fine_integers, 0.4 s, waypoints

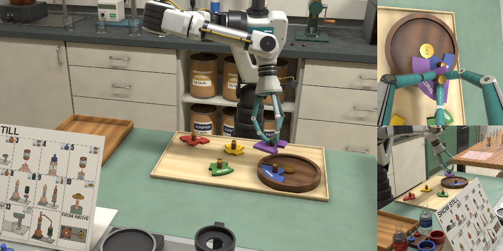R 550 21 890, 42 11 -90, 66 -71 22, 16, tips 0 -15 199, 13 7 199, -12 7 200. Camera 1766 -174 1516, -90 -5 -43, -6 100 1
54996,2136,88991,27697,11595,6720,1608,0,-1531,19947,1257,726,19930,-1175,663,19989

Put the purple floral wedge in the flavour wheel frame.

51960,6160,84317,27742,12474,6033,132,0,-1139,19846,1056,617,19876,-744,217,19794
